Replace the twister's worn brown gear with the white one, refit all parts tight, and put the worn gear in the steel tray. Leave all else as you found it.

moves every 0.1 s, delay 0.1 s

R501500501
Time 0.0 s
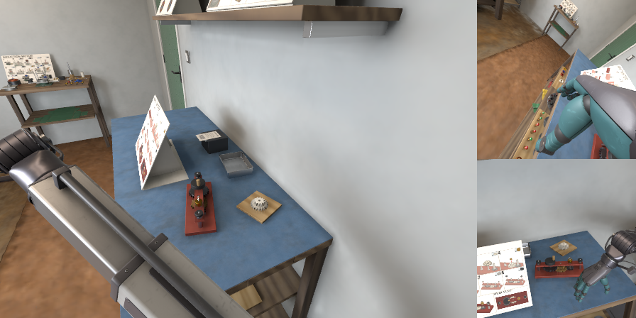C531 R383602364501600500454500589093t515490622i521603619m504605623r487605619l472601598e420562330 E474531

E509505
E531516
E563533
E596550
E622563
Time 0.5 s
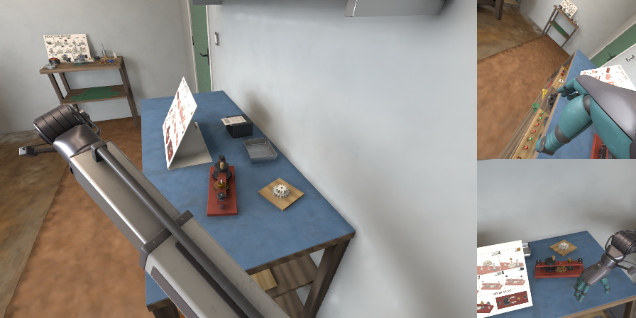C536 R407601382501600500469500595093t515490622i521603619m504605623r487605619l472601598e437561343 E483536

E637571
E639572
E627566
E604554
E571537
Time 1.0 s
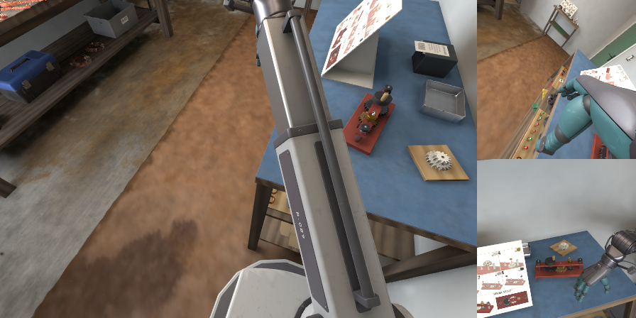C557 R531593412501600500539500592093t515490622i521603619m504605623r487605619l472601598e529553363 E524557

hold
hold
hold
hold
hold
hold
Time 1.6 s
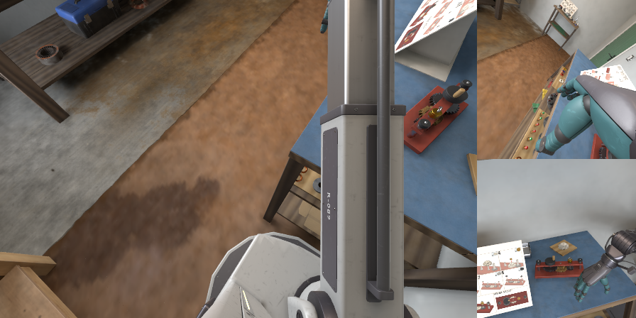C563 R564592405501600499555500583093t515490622i521603619m504605623r487605619l472601598e552552357 E534563

hold
R501499500
R501496500e500496500
R501491500e499491500
R501487500e500487500
R502484500e500484501
R502480501e500480501
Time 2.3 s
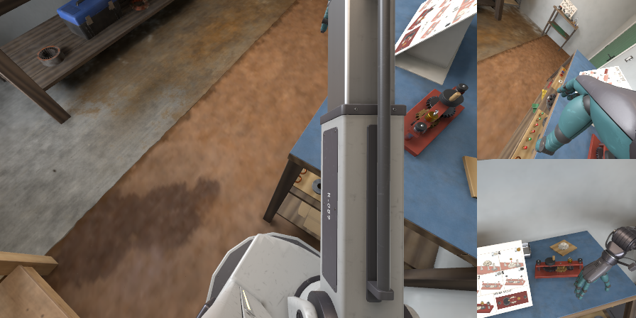C563 R564592405501600499555500583093t515490622i521603619m504605623r487605619l472601598e552552357 E534563

R501476500e500476501
R501473500e499473500
R501471500e500473501
R501478500e500479501
R501480500e499480500
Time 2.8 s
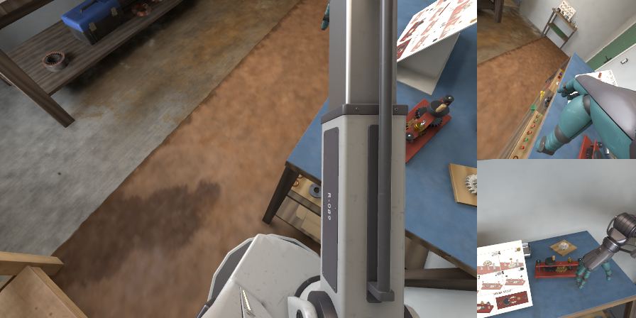C563 R564589405501600499555500583093t515490622i521603619m504605623r487605619l472601598e552551357 E534563

R502479500e500479500
R502479500e500479501
R501479500e500479501
R501478500e500478501
R502477500e500477501
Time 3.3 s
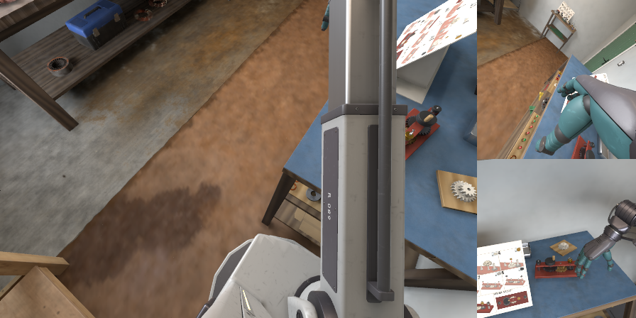C563 R564590405501600499555500583093t515490622i521603619m504605623r487605619l472601598e552552357 E534563

R502478500e500478501
R501477500e500478501
R501478500e499478501
R501478500e500478501
R502478500e500478501
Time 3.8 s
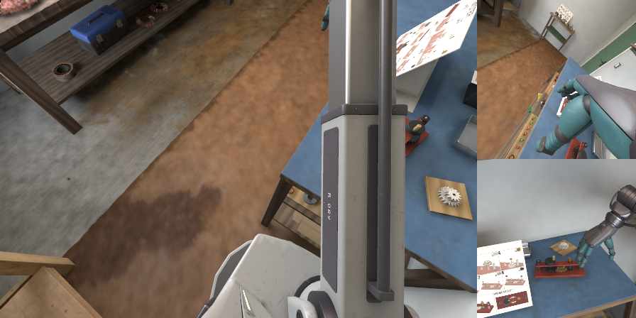C563 R564590405501600499555500583093t515490622i521603619m504605623r487605619l472601598e552552357 E534563

R502477501e500477501
R501476500e500477501
R501476500e499476500
R502478500e500478500
R502480500e500480500
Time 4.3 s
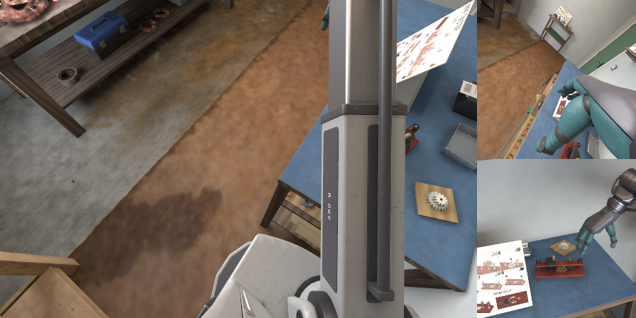C563 R564590405501600499555500583093t515490622i521603619m504605623r487605619l472601598e552551357 E534563

R501481500e500481500
R501481500e500481500
R502480500e500480501
R502482500e500482500
R502485500e499485501
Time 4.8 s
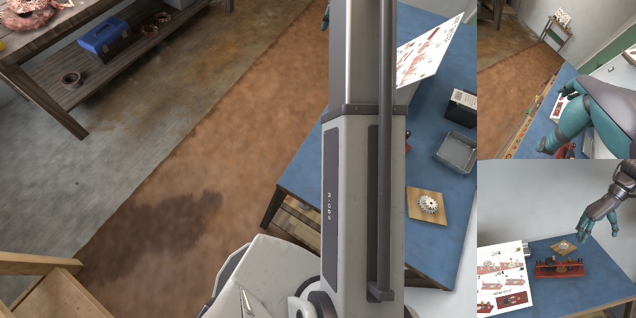C563 R564590405501600499555500583093t515490622i521603619m504605623r487605619l472601598e552551357 E534563

R501489500e499489500
R501494500e500494500
hold
hold
hold
B499502498
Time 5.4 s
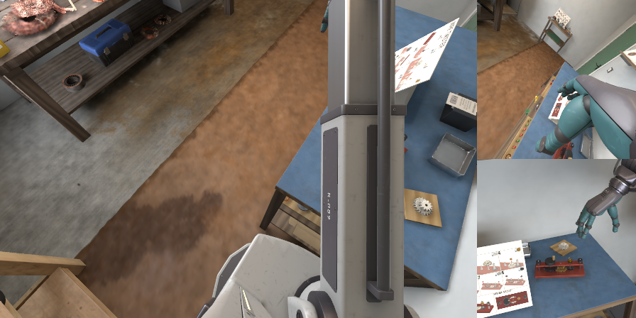C563 R564591405501600499555500583093t515490622i521603619m504605623r487605619l472601598e552551357 E534563

R502499500 B498506495
B497510490
B495515485
B494520481
B493524477
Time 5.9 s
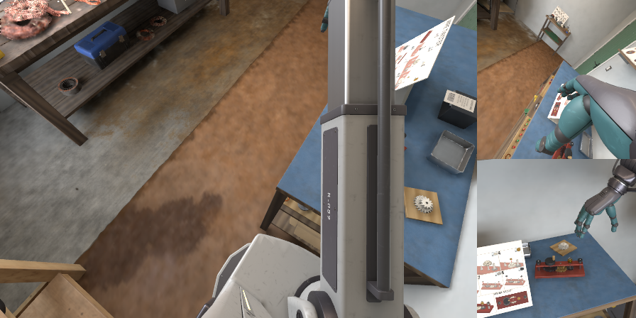C563 R563591405500600499555500583093t515490622i521603619m504605623r487605619l472601598e552551357 E534563

B492528473
B490533469
B489537465
B488540462
B488543459
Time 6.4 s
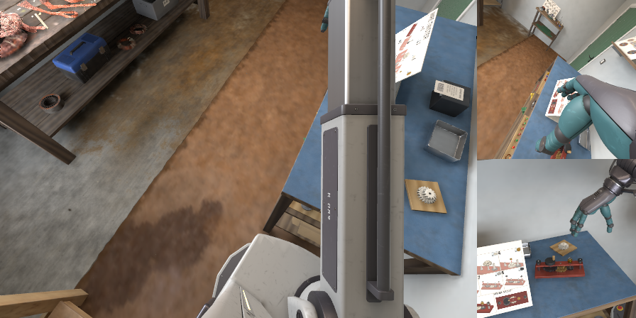C563 R564591405500600499555500583093t515490622i521603619m504605623r487605619l472601598e552551358 E534563

B487546456
B486549454
B486551452
B486552451
B485553449
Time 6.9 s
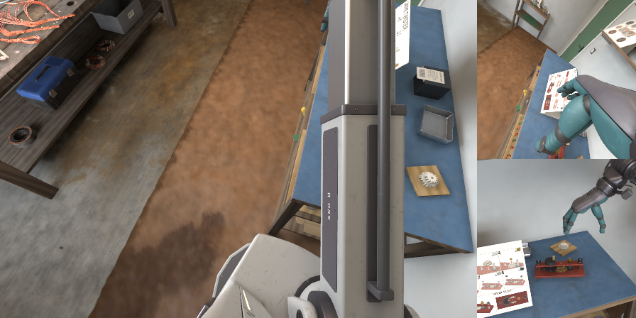C563 R564591405501600499555500583093t515490622i521603619m504605623r487605619l472601598e552551358 E534563

B484555447
B485555447
B485554449
B485555449
B485553450
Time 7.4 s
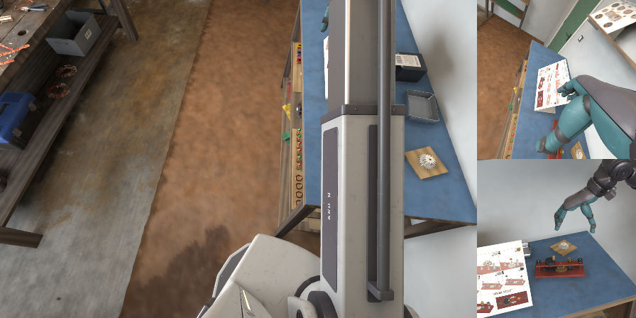C563 R564591405501600499555500583093t515490622i521603619m504605623r487605619l472601598e552551357 E534563

B485552450
B486549453
B487548454
B488546457
B488543460
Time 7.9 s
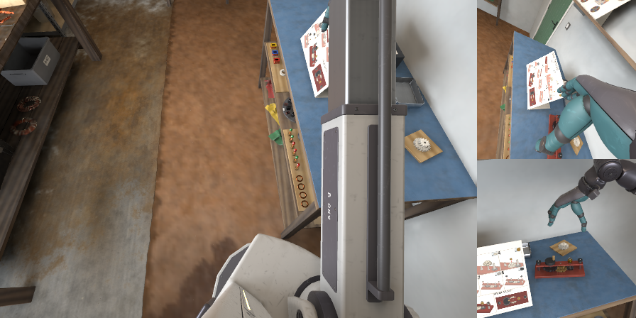C563 R564591405501600499555500583093t515490622i521603619m504605623r487605619l472601598e553551357 E534563

B488539462
B489535466
B491531470
R502500501 B492528474
B493523478
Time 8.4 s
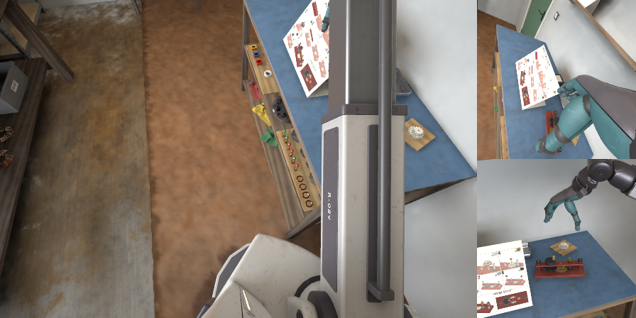C563 R564591405501600499555500583093t515490622i521603619m504605623r487605619l472601598e553551357 E534563

B495518483
B496514487
B497509491
hold
B499503497
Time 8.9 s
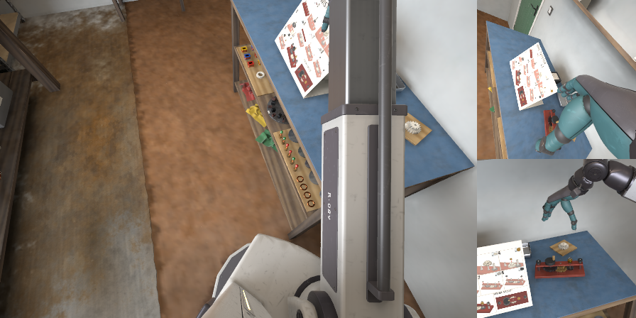C563 R564591405501600499555500583093t515490622i521603619m504605623r487605619l472601598e553551357 E534563

B499506493
B499511488
B499517483
B499523477
B498527472
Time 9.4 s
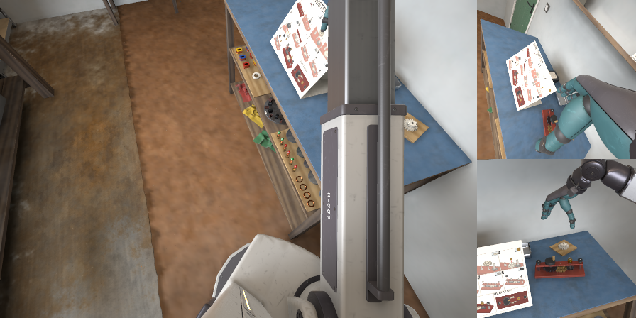C563 R563591405500600499555500583093t515490622i521603619m504605623r487605619l472601598e552551358 E534563

B497532467
B497537462
B498541458
B498545454
B497548450
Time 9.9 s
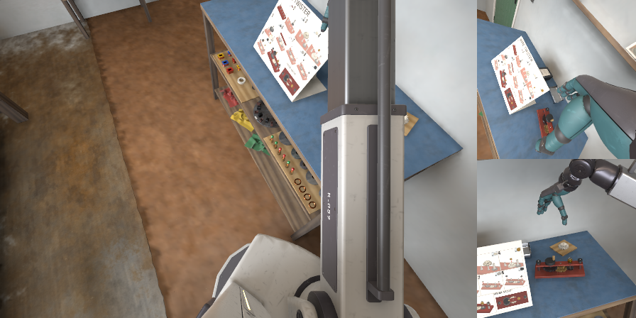C563 R564591405501600500555500583093t515490622i521603619m504605623r487605619l472601598e552551358 E534563

B497551446
B497555444
B497557441
B497558440
B497561438
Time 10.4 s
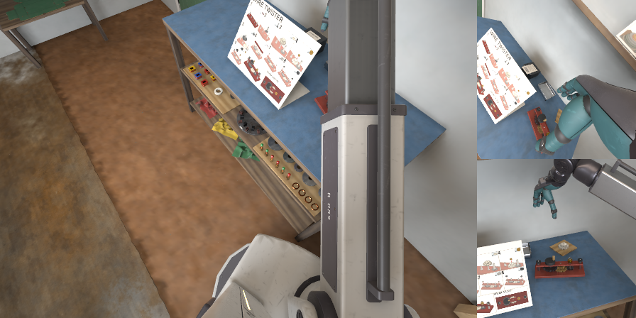C563 R564591405501600499555500583093t515490622i521603619m504605623r487605619l472601598e552551358 E534563

B498561437
B498561436
B497561438
B497561438
B497560438
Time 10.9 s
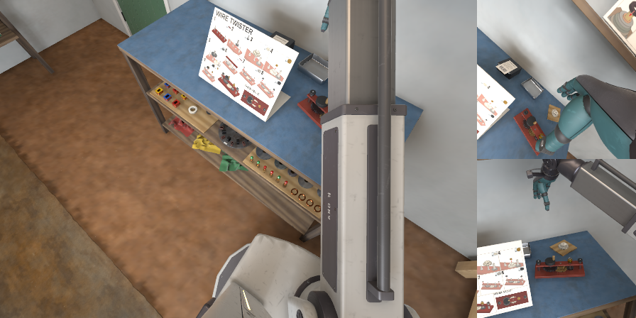C563 R564591405500600499555500583093t515490622i521603619m504605623r487605619l472601598e552551357 E534563

B497557440
B498555443
B498553446
B497550449
B497546452
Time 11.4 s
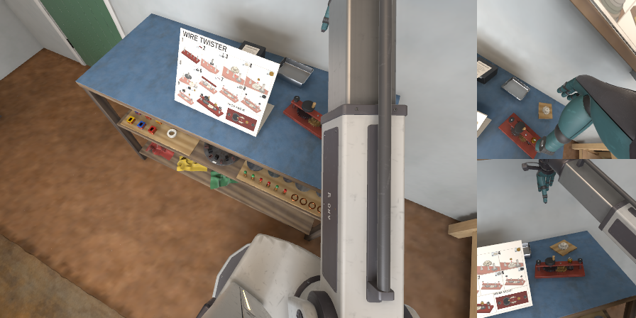C563 R564591405500600499555500583093t515490622i521603619m504605623r487605619l472601598e553551357 E534563

B497543455
B498539460
B498535465
B498530469
B498524474
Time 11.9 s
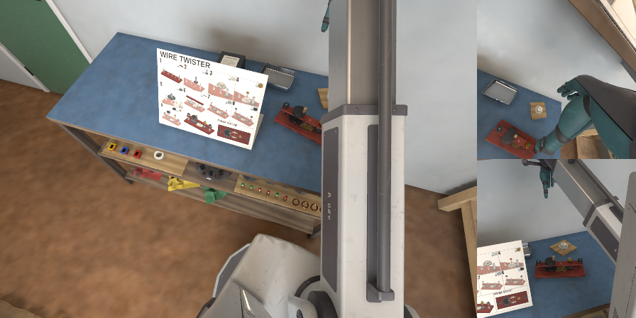C563 R564591405500600499555500583093t515490622i521603619m504605623r487605619l472601598e553551357 E534563

B498519480
B499515485
B499509491
hold
hold
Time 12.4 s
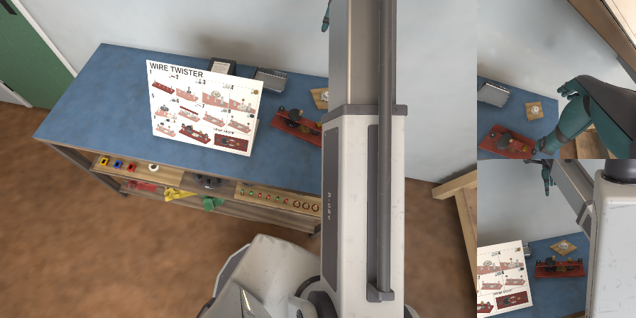C563 R564591405501600499555500583093t515490622i521603619m504605623r487605619l472601598e553551357 E534563

hold
hold
hold
hold
hold
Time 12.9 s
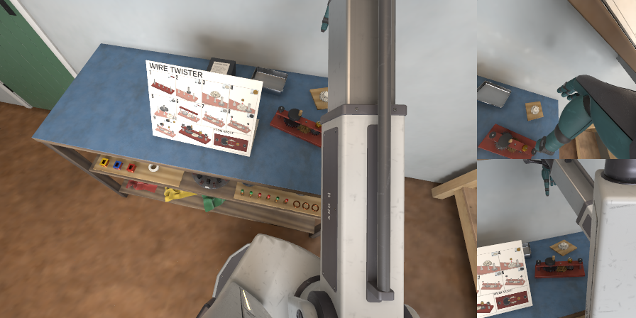C563 R564591405501600499555500583093t515490622i521603619m504605623r487605619l472601598e552551357 E534563

hold
Rr500499500
Ri501500500m501500500r500482503l500494503
Ri502500500m502500500r501452496l501474507
Ri502500500r502438475l507445495
Rr503448462l509441475
Rr503472463l508460467
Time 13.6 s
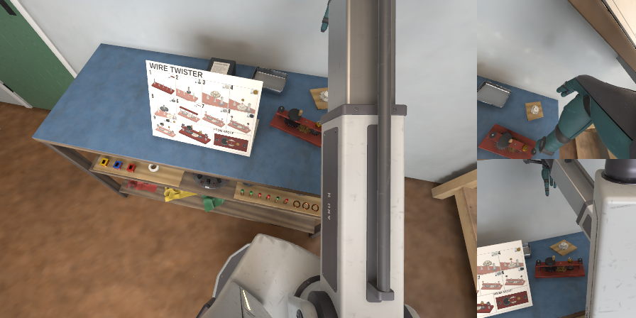C563 R564591405501600499555500583093t515490622i523603619m506605623r488559616l474573605e552551357 E534563

Rr501491483l503485477
Rr501498495l503496489
R501502500r500499497l501499496
R501513499r500499496l501499497
R500527498500499500500t500502500i500499501m500498500
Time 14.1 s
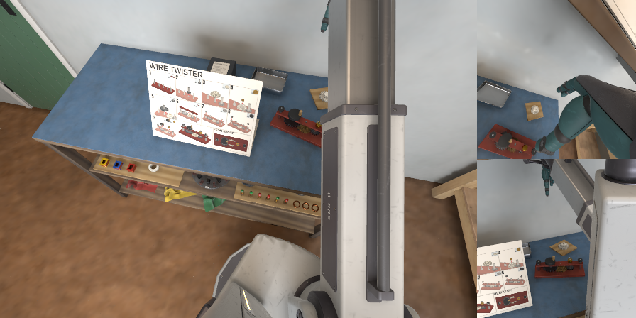C563 R564591405501600499555500583093t515490622i523603619m506605623r491532582l481533572e552551357 E534563

R499539497500498500500t500505500i500496502m500495500r500500498
R498546496500498500500t500508500i500493502m500492500l501500500
R498549495500498500500t500510500i500491503m500490500
R498550495t500511500i500490502m500489500
R498550496500498500500t500505500i500492502m500495500
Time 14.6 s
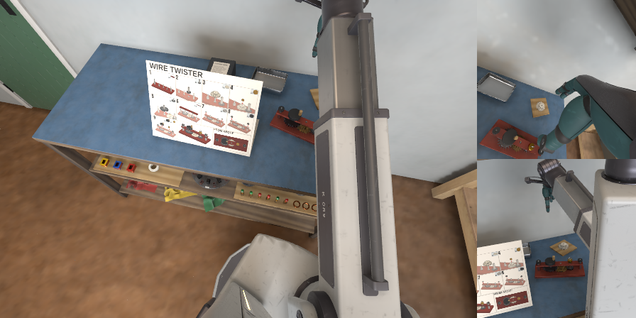C563 R562613403501600499553500585084t515498622i523597621m506597623r491531579l482532570e551570354 E534563

R498550496t500504500i500497501m500495500
R498550495500498500500t500503500i500497501
R498550495
R498549496500498500500t500504500i500497500m500497500r500500499
R498549496t501519498i500489501m500489499r500499496l501499498
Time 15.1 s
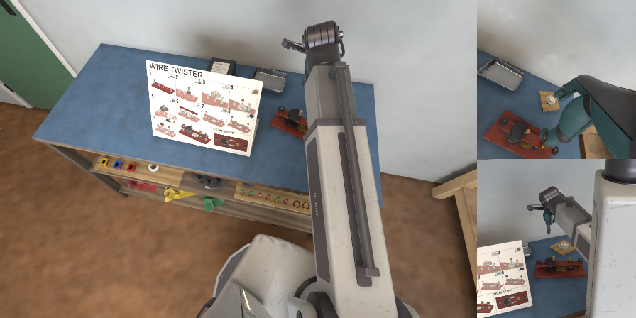C563 R560641400501600499550500586067t515506622i523588623m506589623r491531579l482532570e550594350 E534563

R498549495500498501500t499500500i500501500m501500500r500500499l500500501
R498548495t500496500
R498540496500499500500l500501502
R499530498500499500500t500496500m500502500
R500516499
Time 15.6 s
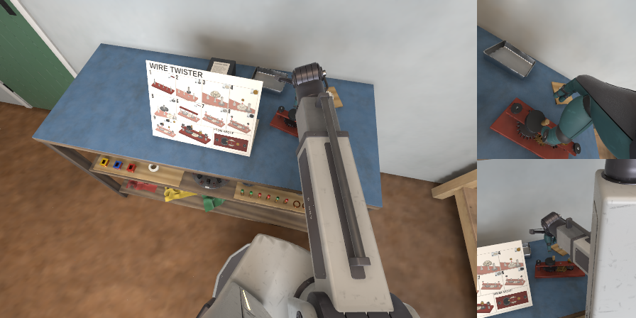C563 R558666398501600499547500588064t515509622i523588623m507588623r491532578l482532570e549615347 E534563

R501506499
hold
hold
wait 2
R502499501
R503499501
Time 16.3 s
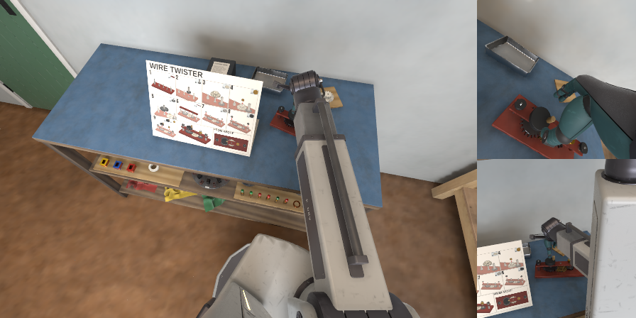C563 R558671398501600499547500588066t515508622i523588623m507588623r491532578l482532570e549619347 E534563

hold
hold
hold
R501508499
R501517499
R501519499
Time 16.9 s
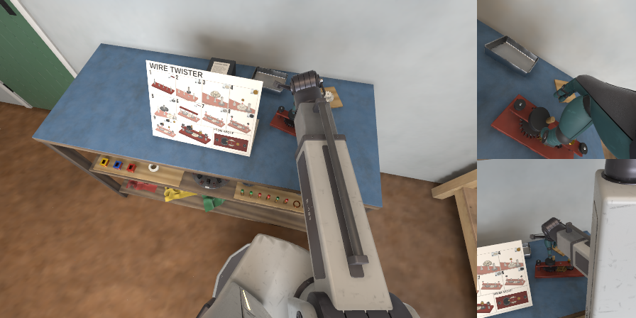C563 R558673398501600499547500588066t515508622i523588623m507588623r491532578l482532570e550621347 E534563

R502517499
R502515499
R501515499
R501513500
R501512500t500502500i500501500m500498500
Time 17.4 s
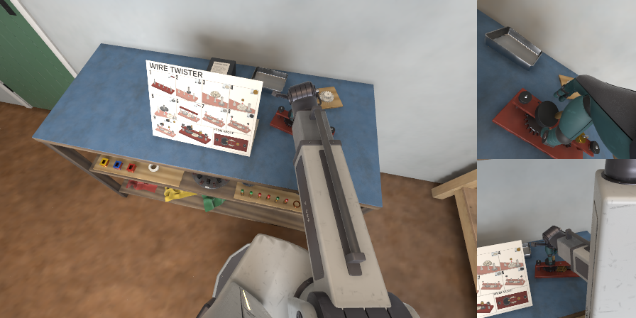C563 R559681397501600499547501588066t515508622i523588623m507588623r491532578l482532570e550627347 E534563

R502511500t500505500i500498500m500495500
R501509500
Ri500496500m500495500
R501501500501499500500i500496500m500495500
Rt500501500i500496500m500495500
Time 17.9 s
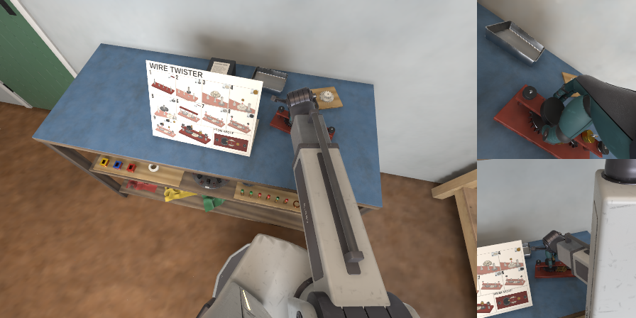C563 R558686397501600499547500588057t515512622i523586623m506583623r491532578l482532570e550632347 E534563

R502500500500500500500t500502500i500496500m500495500
Rt500502500i500496500m500495500
Rt500503500i500496500m500500499
R501500500t500498500i500496500m500501500
Ri501500500
Rt501513498i500494500m500492499r500499498l501500499
